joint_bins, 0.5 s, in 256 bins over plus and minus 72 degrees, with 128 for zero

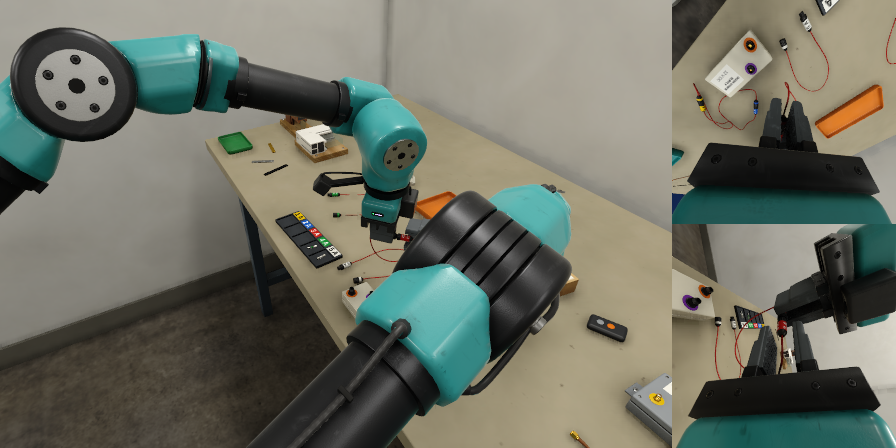R joints 10 63 53 62 101 -24, 720 -173 143, -22 98 1, 8 1 100, 23. L joints -26 61 61 149 -65 142, 696 -128 153, 16 11 -98, 96 22 18, 11. Camera 165 -393 600, 67 45 -59, 54 -84 -4

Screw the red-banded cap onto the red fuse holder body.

128 125 132 128 127 28 62 128 128 128 128 128 128 0
